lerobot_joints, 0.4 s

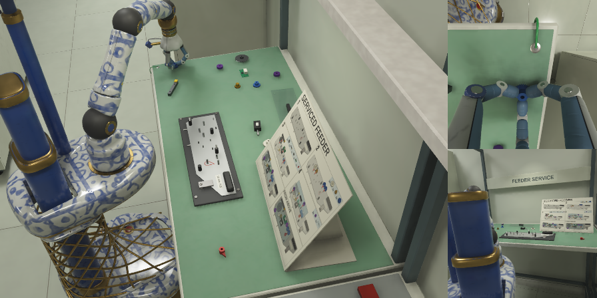R joints -21 35 19 82 -12 65 6, 493 293 6, 0 0 -100, 80 60 0, 14, tips 0 -15 132, 13 7 132, -13 7 132. Torso joints 405. Base. Camera -229 -1307 1093, 37 64 -67, 83 -55 -7
{"j1.pos": -21.4, "j2.pos": 34.7, "j3.pos": 19.2, "j4.pos": 82.5, "j5.pos": -12.2, "j6.pos": 64.9, "j7.pos": 5.7, "grip.pos": 10, "thumb_x.pos": 0.0, "thumb_y.pos": -15.0, "thumb_z.pos": 132.0, "index_x.pos": 13.1, "index_y.pos": 7.4, "index_z.pos": 131.7, "middle_x.pos": -13.2, "middle_y.pos": 7.5, "middle_z.pos": 131.8, "t1.pos": 405.2, "forward.pos": 0.0, "left.pos": 0.0, "turn_left.pos": 0.0}

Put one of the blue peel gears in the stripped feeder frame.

{"j1.pos": -21.0, "j2.pos": 33.5, "j3.pos": 19.4, "j4.pos": 82.0, "j5.pos": -11.8, "j6.pos": 66.5, "j7.pos": 5.2, "grip.pos": 0, "thumb_x.pos": 0.0, "thumb_y.pos": -5.5, "thumb_z.pos": 126.7, "index_x.pos": 0.4, "index_y.pos": 0.0, "index_z.pos": 123.0, "middle_x.pos": -0.5, "middle_y.pos": 0.0, "middle_z.pos": 123.0, "t1.pos": 405.3, "forward.pos": 0.1, "left.pos": 0.0, "turn_left.pos": 0.0}
